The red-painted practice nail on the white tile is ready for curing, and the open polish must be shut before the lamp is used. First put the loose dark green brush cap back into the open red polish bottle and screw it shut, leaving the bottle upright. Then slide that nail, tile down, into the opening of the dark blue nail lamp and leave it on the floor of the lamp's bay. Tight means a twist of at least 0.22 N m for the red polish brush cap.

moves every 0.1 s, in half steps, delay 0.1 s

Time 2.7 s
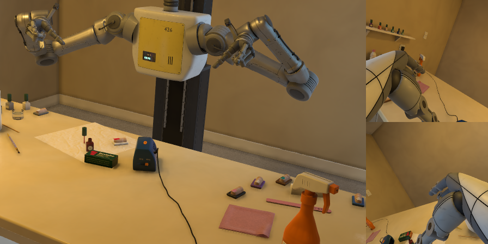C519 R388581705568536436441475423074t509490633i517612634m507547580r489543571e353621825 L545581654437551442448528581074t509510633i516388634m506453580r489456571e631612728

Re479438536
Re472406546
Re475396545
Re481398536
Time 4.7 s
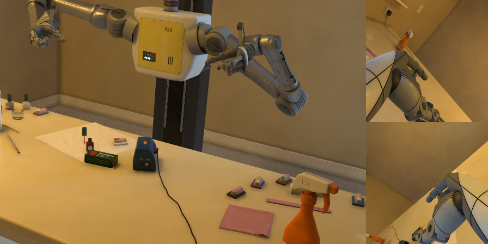C519 R391583700569513429428517433041t512510634i517588636m507547580r489544571e346559833 L534583652408521465463491593043t512491634i516411636m506453580r489456571e621631729

R518520482522522417500i500495500 L449518489555536568500t502491500i500506500
R520520483520520416500t500501500i500494499 L448520491561534562500t502492500i500505500
R519518485518520416500t500511498i501482497m500500497r500500497 L448518493567534555500t501493500i499504500
R517516484518520416500t500498500i500499500m500499500r501500500 L447518495571532550500t499500499i500506499e446530463
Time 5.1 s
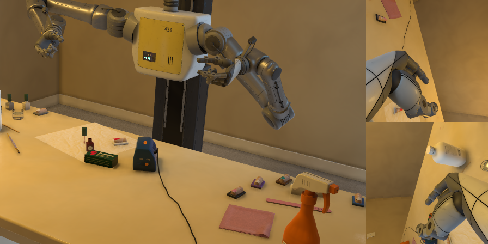C519 R394587696557487419444567450027t514520634i517580636m507547580r489544571e344563826 L523585650402481489501447585027t514480634i517421636m506453580r489456571e609644725

R519514485516518415500t500501501m500500501r500500501 L449516496577530543500t501488497i502518496m500500498r500500498e452522465
R521512485516516415500t499497501i499509501 L451516498581528538500t500499500i500501500m500500501r500501500
R519512485516516415500 L450514500582526534500t500498500i500501500m500500501r500501500
R519512485516516415500 L451514503583526528500t499503502i498491502r500500501
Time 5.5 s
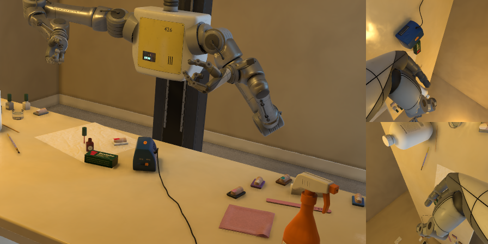C519 R397590691532470410490593465025t514521634i517578635m507547580r489544571e343571820 L513588649412454491539418541012t515471633i518433634m506453579r489456570e599649718

R519512485516516415500 L453512503586524525500t500501501i499496501
R519510485514516415500 L454512501588522521500
R517510484514514415500 L456510502589520517500i500499500
R517510484516514415500 L455508504590520514500
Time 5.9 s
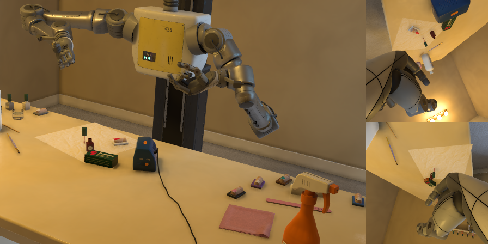C519 R399592687502471404544586475025t514522634i516580635m507547580r489544572e342582814 L503591648419448474558421481020t514475634i516425636m506453580r489457571e594649713

R515508484516514415500 L455508504590518512500
R515506484516516415500 L456506502591516510500
R513506483517516413500 L456506502592514506500
R514506481516516415500 L458506500593510504500e487488473
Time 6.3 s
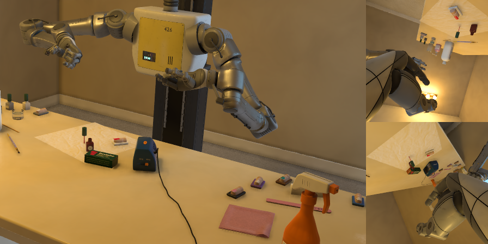C519 R401595684478490403584548476025t514522634i516580635m507547580r489544572e344597809 L494593647419464454558457431020t514475634i517425635m506453580r489457571e591647707

R514506481518514416500 L458506500593508502500
R511508482518514416500 L456504500593506502500
R509506482520516416500 L456504500594504500500
R508508479522516417500e547590460 L454506499594502498500
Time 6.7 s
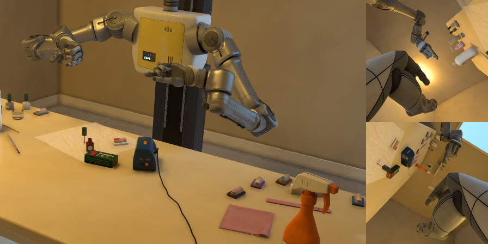C519 R403598679471520406595495470025t514522634i516580635m507547580r489544572e349614803 L484596646416497446554512416020t514475634i517425635m506453580r489457571e590643701

R508508479522514417500e551584461 L455506497593498496500
R508510479522516417500e550574463 L456506495592496493500
R506510479526516418500e553566459 L453506497592492491500
R505510476528516419500e555562455 L451508496593486489500
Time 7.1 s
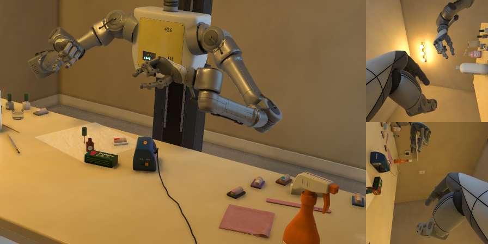C519 R405602675483551415573449455025t514522634i516580635m507547580r489544572e359631795 L475600645417534456555560442020t514475634i517425635m506453580r489457571e591635694

R503514476530516419500 L449510498590480484500
R503516476532516420500 L447512497588476484500
R502514478529514429500 L453510497575474484500
R503512482524510447500 L465508498556474485500
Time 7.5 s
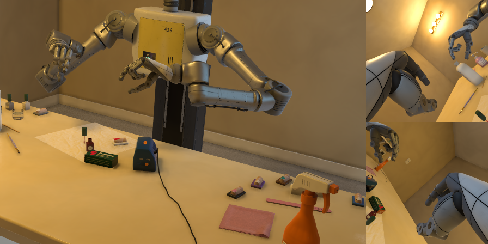C519 R408606670511570430530430435025t514522634i516580635m507547580r489544572e370642786 L464604645426563479565576497020t514475634i517425635m506453580r489457571e595611682

R503508488518508459500 L473504500541478487500
R501508490517508463500 L477504502537480488500
R501510488519508464500 L475504501535478487500
R500510485518506466500 L475504499533476487500
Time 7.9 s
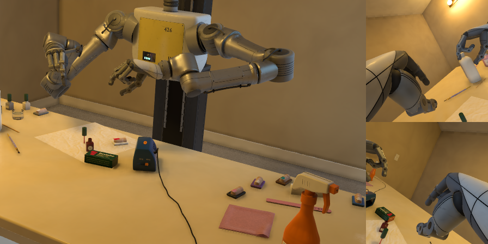C519 R409608667532573440502436423025t514522634i516580635m507547580r489544572e376646781 L458606644434575493569564534020t514475634i517425635m506453580r489457571e592579673

R500510487520506468500 L477506500530474484500e439372488
R501510490519506470500 L479508500528474483500
R503510488520506468500 L479510500528474483500
R503514482526506460500 L466510501531464480500e409404497
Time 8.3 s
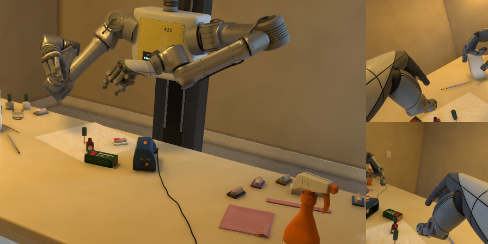C519 R410611664547572449484450415025t514522634i516580635m507547580r489544572e379647777 L453608644442581500565547559020t514475634i517425635m506453580r489457571e581553671

R503522474538506449500 L454516501537450471500e370382504
R504534464542502450500 L445524503535442460500e322358523
R507544454540492462500 L438526505523442450500e273344557
R510552451534484475500 L434528504510446443500e235360594
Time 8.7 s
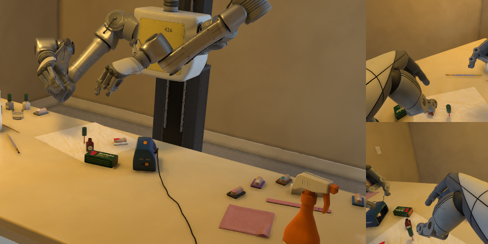C519 R412616659569563464470480407025t514522634i516580635m507547580r489544572e383646770 L445612643456589506548518586020t514475634i517425635m506453580r489457571e557530672

R510558453521486485500 L430536503499454439500e231416607
R508566457509492496500 L434548506494466442500e275492580
R507564462502496501500 L457564512495482461500e370548516
R507554469 L482568513499494483500e454570466
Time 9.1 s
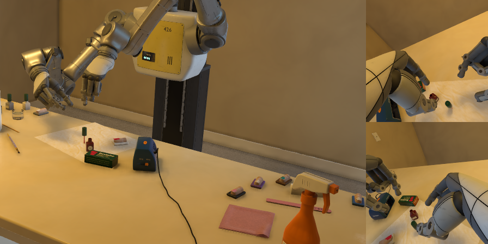C519 R414628650580558482477500403025t514522634i516580635m507547580r489544572e385642762 L434619642492600501520501598020t514475634i517425635m506453580r489457571e509512689

R509540478 L498558506499500496500e496568451
R506526485 L501538504e506556458
R502512494 L498518506e505536474
L498506506
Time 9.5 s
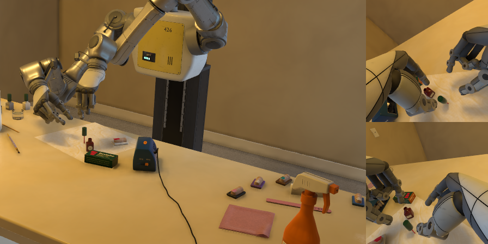C519 R415637644579558482478500402025t514522634i516580635m507547580r489544572e388643760 L432631643500600500517500599020t514475634i517425635m506453580r489457571e505523682

hold
hold
R501498502
hold
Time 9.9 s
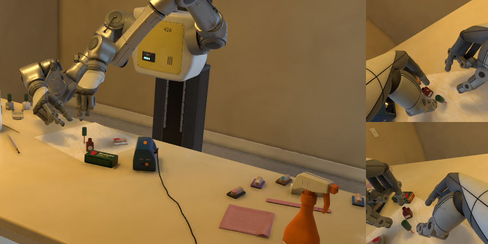C519 R415638644579558482478500402025t514522634i516580635m507547580r489544572e388643760 L431632643500600500517500599020t514475634i517425635m506453580r489457571e506525681

hold
R501496502 L503498503
hold
hold
hold
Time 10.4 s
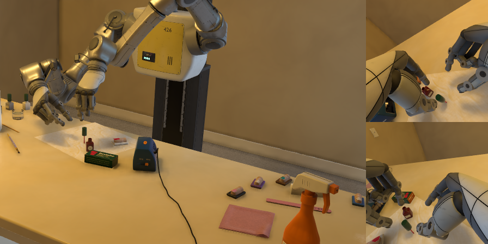C519 R415638644579558482478500402025t514522634i516580635m507547580r489544572e388643760 L432632643500600500517500599020t514475634i517425635m506453580r489457571e506525681

L501510502e502522486
L501524502e508542471
L501532502e510554465
L501534502e509554467
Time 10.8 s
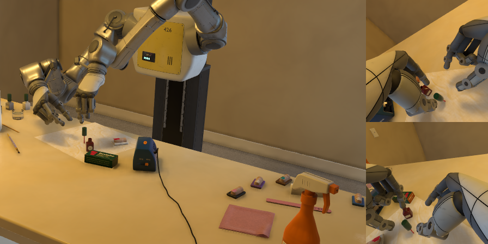C519 R415638644579558482478500402025t514522634i516580635m507547580r489544572e388643760 L432635643500600500517500599020t514475634i517425635m506453580r489457571e507528678

L503534503500500500500e503546476
L503532503
L501524502
L501518502
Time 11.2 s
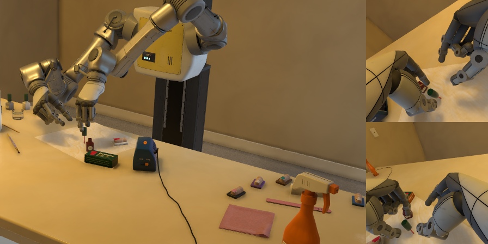C519 R415638644579558482478500402025t514522634i516580635m507547580r489544572e388643760 L432642644500600500517500599020t514475634i517425635m506453580r489457571e508537673

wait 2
L502498501
hold
Lt501497500i500502500
Lt501494500i500505500
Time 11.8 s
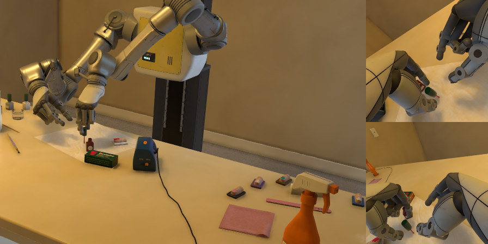C519 R415638644579558482478500402025t514522634i516580635m507547580r489544572e388643760 L432644644500600500517500599020t514475634i517425635m506453580r489457571e508539673

hold
Lt501495500i500505500
Lt501496500i500505500
Lt501496500i500505500
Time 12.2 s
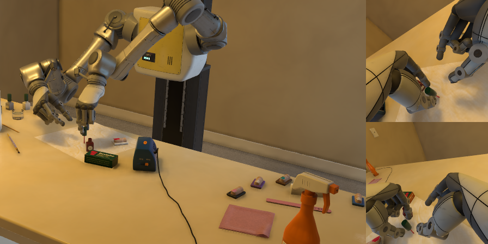C519 R415638644579558482478500402025t514522634i516580635m507547580r489544572e388643760 L432644644500600500517500599010t515468634i517430636m506453580r489457571e508539673

Lt501496500i500505500
Lt500496500i500506500
Lt501496500i501506500
Lt500498499i500503499
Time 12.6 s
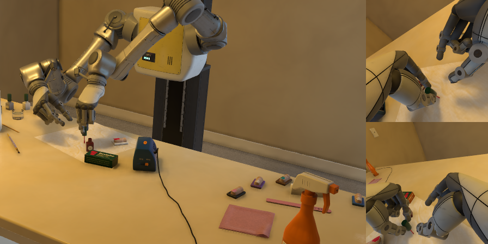C519 R415638644579558482478500402025t514522634i516580635m507547580r489544572e388643760 L432644644500600500517500599004t516464635i517435636m506453580r489457571e508539673

Lt501491497i502509497m500500498r500500498
Lt501484494i502514494m500500496r500500497
Lt502482494i503516494r500500497
Lt502483495i503517494m500500497r500500497
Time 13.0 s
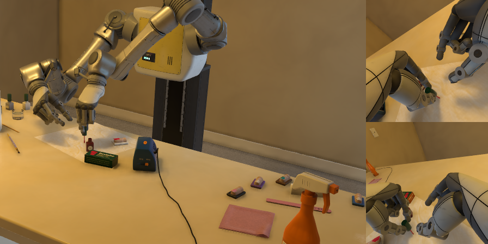C519 R415638644579558482478500402025t514522634i516580635m507547580r489544572e388643760 L432644644500600500517500599002t516463634i517437635m506453578r489457569e508539673

Lt502483495m500500497r500500497
Lt501483495m500500497r500500497
Lt501484494m500500497r500499497
Lt501484494m500500497r500499497
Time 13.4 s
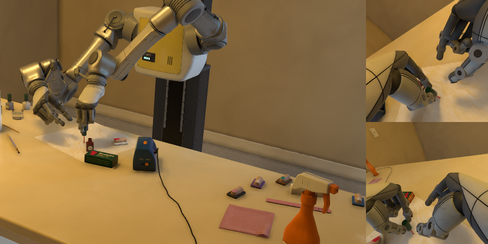C519 R415638644579558482478500402025t514522634i516580635m507547580r489544572e388643760 L432644644500600500517500599002t516462634i519437636m507453574r489456565e508539673

Lt502484494m500500497r500499497
Lt502484494m500500497r500499497
Lt502484495m500500497
hold
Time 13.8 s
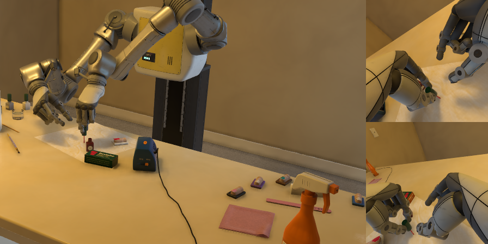C519 R415638644579558482478500402025t514522634i516580635m507547580r489544572e388643760 L432644644500600500517500599002t516462634i519437636m507452570r489455562e508539673

Lt502484495i501517493m500499498r500499499
hold
hold
hold
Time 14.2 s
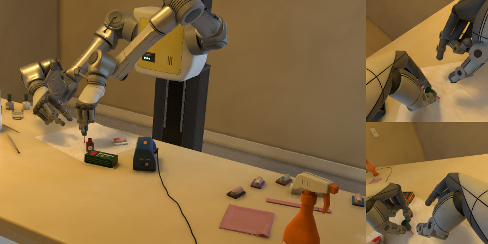C519 R415638644579558482478500402025t514522634i516580635m507547580r489544572e388643760 L432644644500600500517500599002t516463634i517437635m507451568r489454560e508539673

hold
L499498502
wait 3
L501484502
R504498499 L501468502
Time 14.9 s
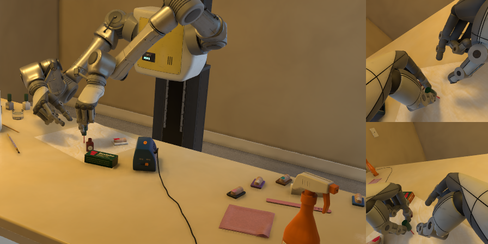C519 R415638644579558482478500402025t514522634i516580635m507547580r489544572e388643760 L432644644500600500517500599002t516463634i517437635m507451568r489454560e508539673

R516500488500496500500 L502454501500498500500
R528502475499494502500 L505450497500496500500e505470512
R538504461499492502500 L508452486500490500500e502472513
R544506455500488500500 L514460475500482500500e499480510
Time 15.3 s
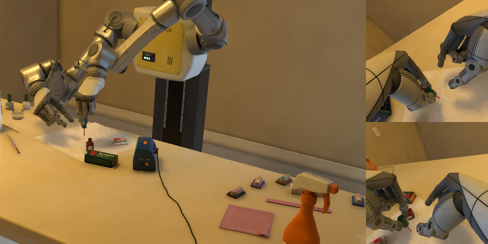C519 R417638641579559484480500402025t514522634i516580635m507547580r489544572e389642757 L432636644500600500516500599002t516463634i517437635m507451568r489454560e510533674

R544506455500480500500 L518472466500476500500
R540506455499472502500 L522482459501478498500
R535506460499466502500 L523494457501482498500
R533506466500464500500 L520500460500486500500
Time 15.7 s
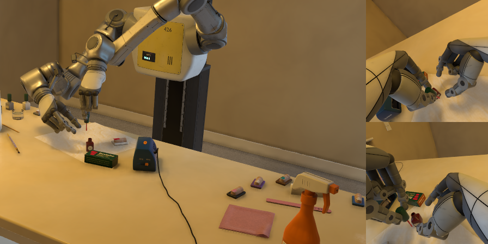C519 R426640632581559495494500400025t514522634i516580635m507547580r489544572e394633746 L435630637500600500501500600002t516463634i517437635m507451568r489454560e510530676

R533522480500470500500 L518502468498488499500
R533538493499478502500 L515502477498492499500
R529544502499488502500 L507500490
R525536507 L503498497
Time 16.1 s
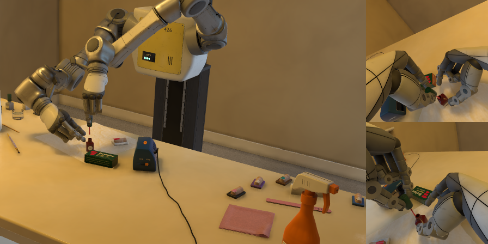C519 R433645628580559513516500401025t514522634i516580635m507547580r489544572e400621733 L439631629501600500493500600002t516463634i517437635m507451568r489454560e511532674

R521526508 Lt502483494i503516494
R517518507
hold
R503502503
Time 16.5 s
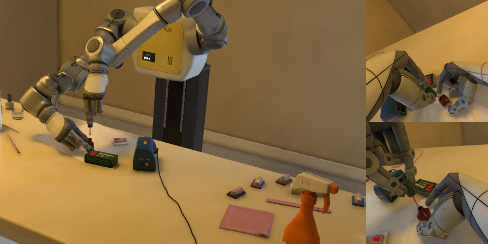C519 R437652629579559515519500402025t514522634i516580635m507547580r489544572e403623733 L439631629500600500493500600002t516463634i517437635m507451568r489454560e512532674

hold
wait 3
R501496504 L499498504
hold
hold
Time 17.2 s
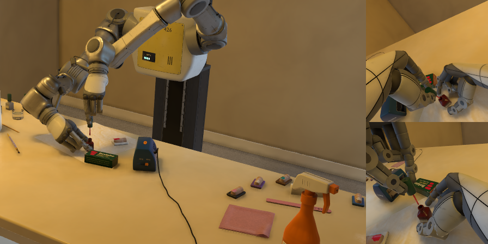C519 R438652629579559515518500402025t514522634i516580635m507547580r489544572e403624733 L439631629500600500493500600002t516463634i518437635m507451568r489454560e512532674

hold
Rt501504500i500497500
Rt501506500i500496500
R501496504i500496500
Rt501504500i500496500
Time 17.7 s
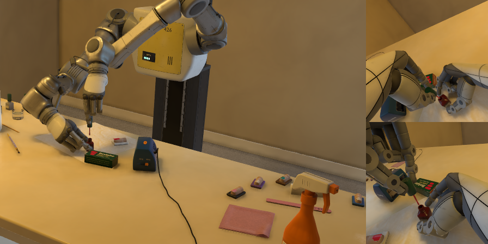C519 R438652629579559515518500402020t515526634i516577635m507547580r489544572e403624733 L439631629500600500493500600002t516463634i518437635m507451568r489454560e511532674

Rt501504500i500496500
Ri500496500
Rt501504500i500496500
Rt501504500i500496500
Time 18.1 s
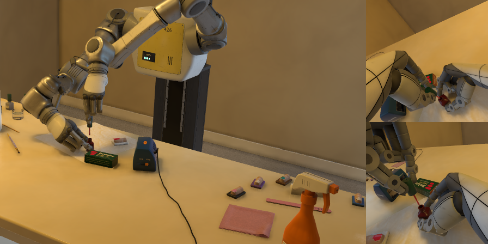C519 R438652629579559515518500402014t515530634i517573635m507547580r489544572e403624734 L439631629500600500493500600002t516463634i518437635m507451568r489454560e511532674

Ri500496500
Rt501504500i500496500
Rt500502499i500498499
Rt501508498i501492498m500500498r500500498
